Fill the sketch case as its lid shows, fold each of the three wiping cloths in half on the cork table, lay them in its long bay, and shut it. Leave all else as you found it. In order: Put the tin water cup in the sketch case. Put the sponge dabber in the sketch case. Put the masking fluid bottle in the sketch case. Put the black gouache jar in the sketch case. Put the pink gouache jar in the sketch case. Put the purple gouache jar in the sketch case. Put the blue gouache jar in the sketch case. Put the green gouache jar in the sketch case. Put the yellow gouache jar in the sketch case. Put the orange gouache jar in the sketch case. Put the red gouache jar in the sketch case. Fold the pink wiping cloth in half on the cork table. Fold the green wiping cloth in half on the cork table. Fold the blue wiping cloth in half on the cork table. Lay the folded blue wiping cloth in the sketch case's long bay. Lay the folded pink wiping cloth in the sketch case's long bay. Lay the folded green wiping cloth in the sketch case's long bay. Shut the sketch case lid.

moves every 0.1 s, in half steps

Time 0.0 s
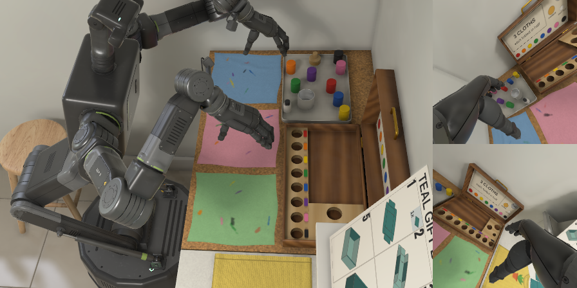C550 R491769476500600500600500491096t515488623i521606624m504606625r487607622l472604602e423760426 L509791580500600500400500509096t515512623i521394624m504394625r487393622l472396602e472792642

R497498501 L497498501
L498498503
L497498505 B500500499
L496498509500498500500 B500499497
L496498514 B500499495
L493498517500496500500 B501498493
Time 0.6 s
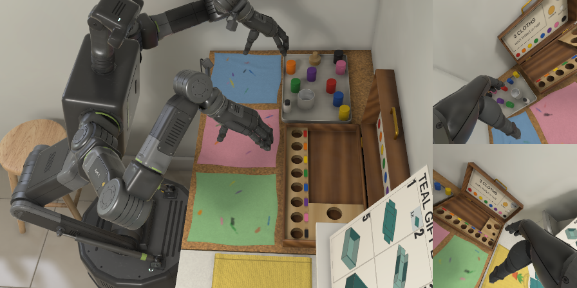C550 R490769475500600500600500490096t515488623i521606624m504606625r487607622l472604602e422760425 L508791580500600500400500509096t515512623i521394624m504394625r487393622l472396602e472792642

L493498522 B501498492
L494498524500496500500e487496523 B501498490
R499498502 L491498528500496500500e485494526 B500498489
L491496532500494500500e483494530 B501497488
L489498536500494500500e483498530 B501497487
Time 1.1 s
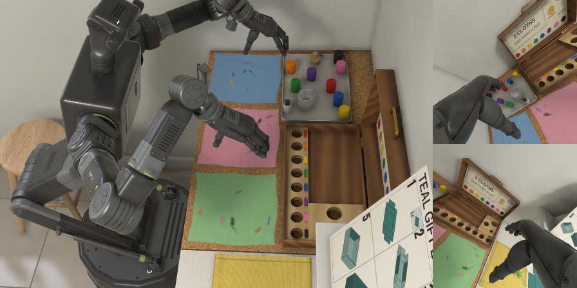C550 R487769470500600500599500486096t515488623i521606624m504606625r487607622l472604602e418760423 L508791580500600500400500509096t515512623i521394624m504394625r487393622l472396602e473792643

L489498538500492500500e482498531 B501496485
L490500541500492500500e480500535 B501496483
L486496543500492500500e477498535 B501496482
L485496548500492500500e475498538 B501496481
L485498552500492500500e471498541 B501495480
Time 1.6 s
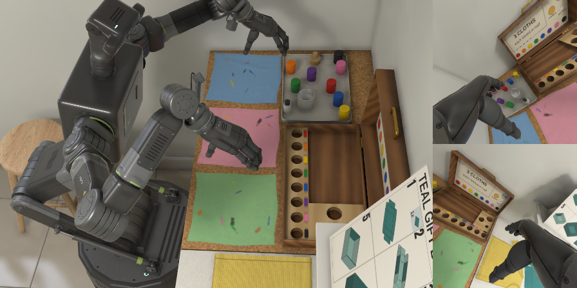C550 R483769461500600500598500480096t515488623i521606624m504606625r487607622l472604602e411760418 L508791580500600500400500509096t515512623i521394624m504394625r487393622l472396602e474791644

L485500555500490500500e470500542 B502495479
L485498555500490500500e467498543 B502495478
L484498557500490500500 B501495477
L483498558500490500500 B501495476
L482496560500490500500 B501495476
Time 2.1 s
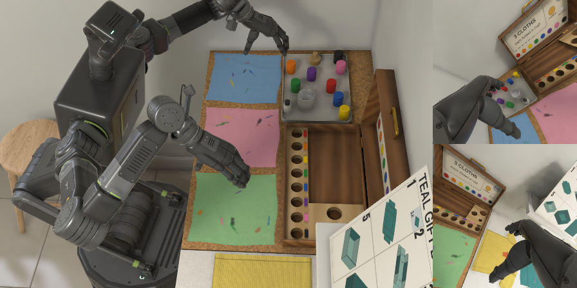C550 R475769450500600500596500472096t515488623i521606624m504606625r487607622l472604602e400760414 L508791580500600500400500509096t515512623i521394624m504394625r487393622l472396602e474791644

L483498563500490500500 B502494476
L484498564500488500500 B502494475
L483498563502488501500 B502494474
L482498565502488501500 B501494474
L479498565500488500500 B501494474
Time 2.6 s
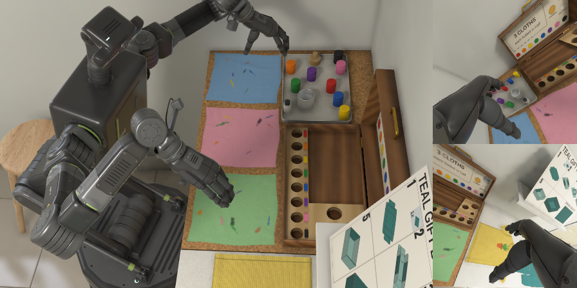C550 R466769438500600500593501464096t515488623i521606624m504606625r487607622l472604602e388760409 L509792580500600500400500508096t515512623i521394624m504394625r487393622l472396602e474791644

L479496565500488500500 B502494474
L482498565500488500500 B502494474
L484498564500490500500 B502494475
L483498563500490500500 B502494475
L481496566500490500500 B502494474
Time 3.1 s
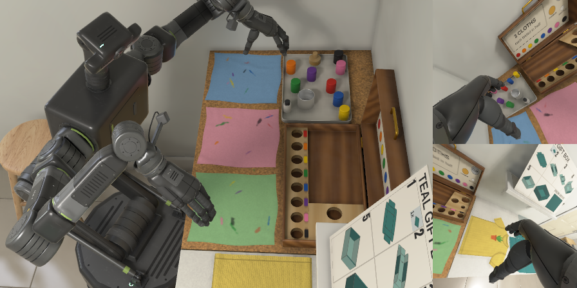C550 R456769428500600500589500455096t515488623i521606624m504606625r487607622l472604602e376760405 L509792580500600500400500509096t515512623i521394624m504394625r487393622l472396602e470790645

L481498562500488500500 B501494475
L481498562500488500500 B501495476
L481498559500490500500 B501495476
L483498558500490500500 B502495477
L485498555500490500500e431482536 B502495478
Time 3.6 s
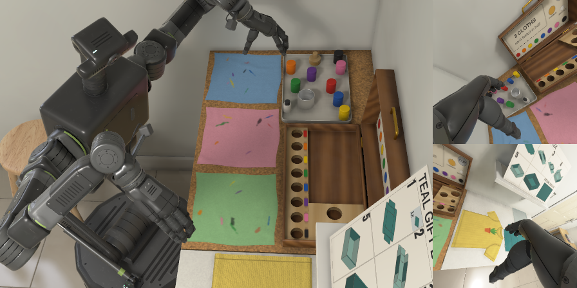C550 R445769419500600500585500448096t515488623i521606624m504606625r487607622l472604602e363760403 L508792581500600500400500508096t515512623i521394624m504394625r487393622l472396602e461784646

L485498552500490500500e435486529 B502495479
L487496549501492498500e440488525 B501495479
L485498548502492501500 B501495481
L487496546500492500500 B501496482
L488498544500492500500 B501496483
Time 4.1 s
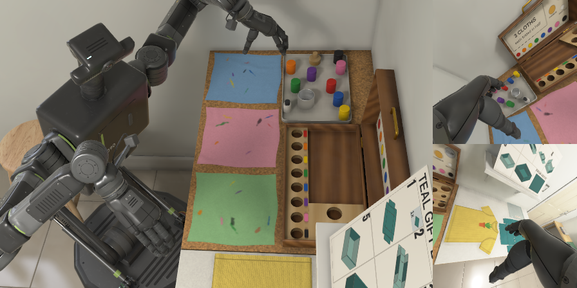C550 R436769412500600500581500442096t515488623i521606624m504606625r487607622l472604602e353760402 L508791581500600500400500508096t515512623i521394624m504394625r487393622l472396602e454781645

L489498538500492500500 B501497484
L490498534500494500500 B501497486
L492498531500494500500 B501497487
L493500529500494500500 B501497489
L494498524 B501498490
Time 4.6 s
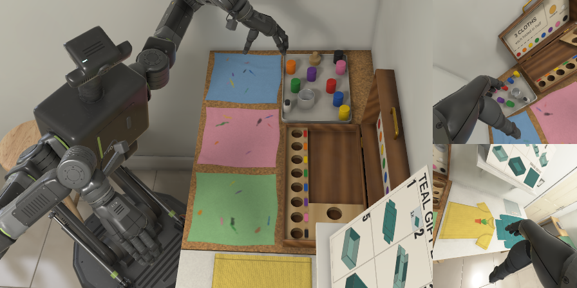C550 R430769408500600500578500438096t515488623i521606624m504606625r487607622l472604602e346760402 L508792581500600500400500508096t515512623i521394624m504394625r487393622l472396602e449780643

L493498522500496500500 B500498492
L495498518 B500498493
L496498514 B500499494
L497498508501498498500 B500499496
L499498504
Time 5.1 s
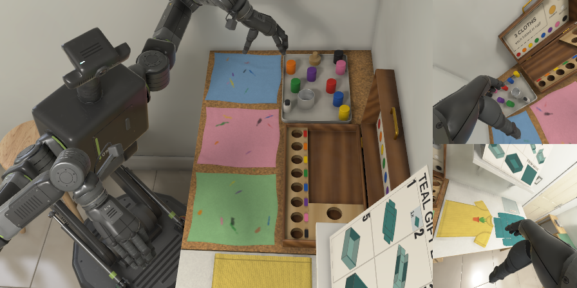C550 R427769406500600500577500436096t515488623i521606624m504606625r487607622l472604602e343760402 L508792581500600500400500508096t515512623i521394624m504394625r487393622l472396602e447780642

L499498502
hold
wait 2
Li501500500r500507501l500501500
Li502500500m501500500r500533498l502518507
Lm502500500r502562474l505549500
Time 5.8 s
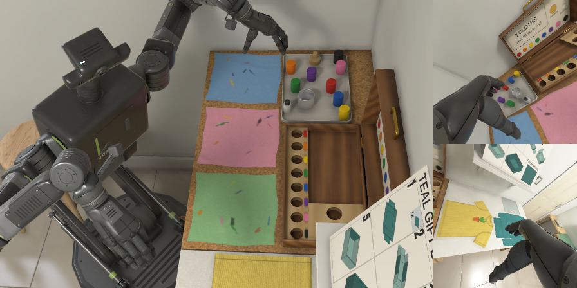C550 R427769406500600500577500436096t515488623i521606624m504606625r487607622l472604602e343760402 L508791581500600500400500508096t515512623i522395624m504394625r487404623l472400604e446780642

Li502500500r502556453l507563475
Lr503532451l505546453
Lr502508471l503518460
Ll500501479
Lr500500498l501500496
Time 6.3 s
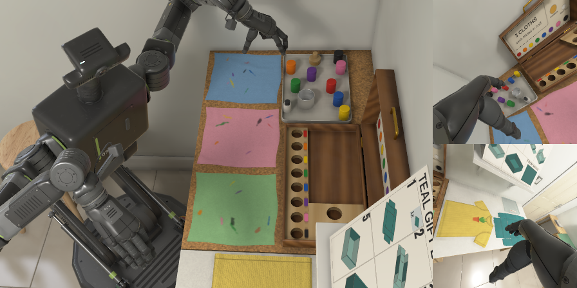C550 R427769406500600500577500436096t515488623i521606624m504606625r487607622l472604602e343760402 L508791581500600500400500508096t515512623i524395624m506394625r490461570l478462563e447780642

L503502499t500495501i500508501m500505500r500499496l501499497
L509510501500502500500t500490501i500514501m500511500
L519520503500506500500t500489501m500512500l500499498
L528532504500510500500t500494500i500504500m500505500
L540542505500512500500t500495500i500501500m500505500
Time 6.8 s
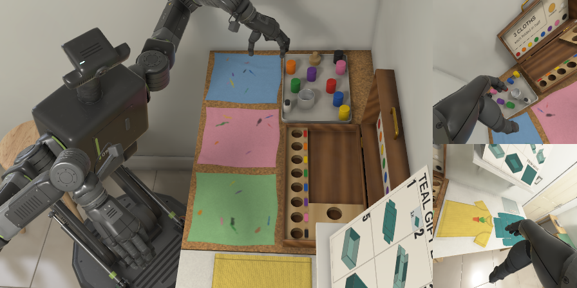C550 R427769406500600500577500436096t515488623i521606624m504606625r487607622l472604602e343760402 L511795582500600500401500511080t515501624i524408625m506405625r490460566l479461560e446781643

L549552506500514500500t500494501i500503500r500500499l500500499
L558562507500516500500t500497500i500501500m500501500
L564570508500518500500t500495500i500501500m500501500
L568574509498520499500t500501500i500499500
L568576509499520497500l500500501
